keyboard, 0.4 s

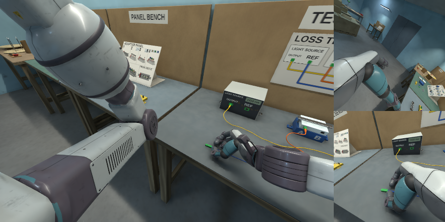R 193 439 364, -57 75 34, 51 0 86, 7, tips 24 38 133, 26 77 136, 9 55 93. L -392 0 384, -33 42 85, 93 0 36, 119, tips 21 14 152, 30 -130 154, 6 -130 154. Base. Camera 446, 0 58 82, 100 0 0

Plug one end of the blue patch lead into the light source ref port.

R> f5 x6 thumb 0 1 0 index 0 -1 0 middle -1 0 0
